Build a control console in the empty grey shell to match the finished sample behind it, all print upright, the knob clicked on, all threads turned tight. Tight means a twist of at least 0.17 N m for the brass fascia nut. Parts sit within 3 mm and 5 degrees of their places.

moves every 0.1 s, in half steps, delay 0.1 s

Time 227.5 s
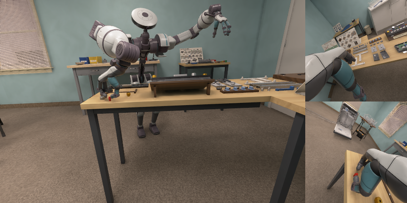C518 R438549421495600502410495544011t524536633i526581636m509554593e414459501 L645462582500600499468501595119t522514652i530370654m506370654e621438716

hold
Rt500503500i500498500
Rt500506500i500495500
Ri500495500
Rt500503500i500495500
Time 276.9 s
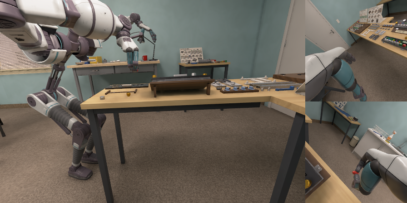C518 R475517414502600495528494404000t525543633i527569635m508556579e400461351 L485462625501600499402501521119t522514652i530370654m506370654e358437673

B501504497
hold
hold
B500501499
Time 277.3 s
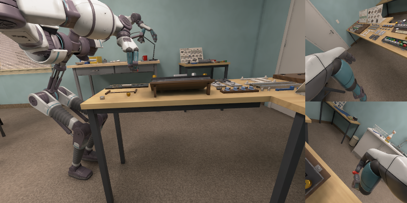C518 R475517414502600495528494404000t525543633i527569635m508556579e399461352 L487462625501600499402501522119t522514652i530370654m506370654e360437674

B500503498
B500505497
B500506496
B501508495
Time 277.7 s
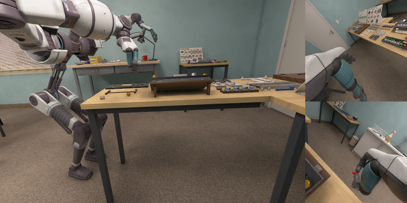C518 R475517414502600495527495404000t525543633i527569635m508556579e398461353 L487462625501600500403501522119t522514652i530370654m506370654e361437675

B501510493
B501511492
B501513491
B501514490
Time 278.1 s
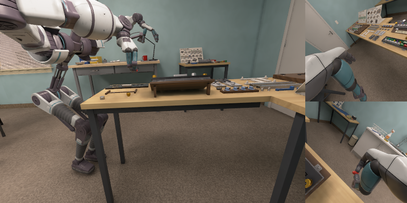C518 R474517415502600495525495403000t525543633i527569635m508556579e396461355 L491462626501600500403501524119t522514652i530370654m506370654e365437678

B500516489
B501518488
B501520486
B501521485
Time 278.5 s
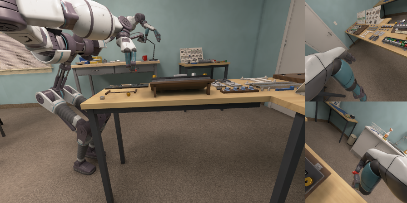C518 R472517417502600495522495403000t525543633i527569635m508556579e393461360 L496462627501600500404501527119t522514652i530370654m506370654e373437684

B501522484
B502523484
B502525483
B502527482
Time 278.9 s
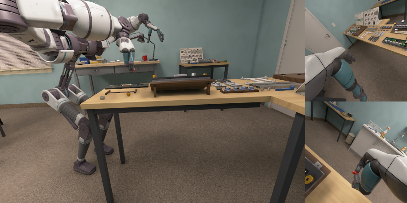C518 R470517420501600495517495402000t525543633i527569635m508556579e388461366 L504462629501600499405501532119t522514652i530370654m506370654e383437691

B501528480
B502529479
B502530479
B502531478
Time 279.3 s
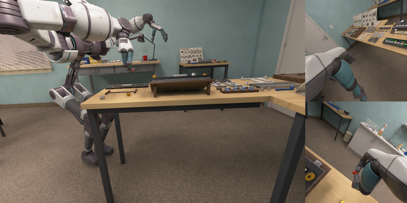C518 R468517423501600495511494401000t525543633i527569635m508556579e383461375 L514462630501600499407501538119t522514652i530370654m506370654e397437699

B502532477
B502534477
B502535476
B503535475
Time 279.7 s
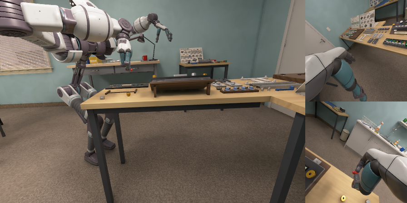C518 R466517427501600495505495400000t525543633i527569635m508556579e377461385 L526462630501600499410501544119t522514652i530370654m506370654e414437707

B503536475
B502537475
B502538474
B503538473
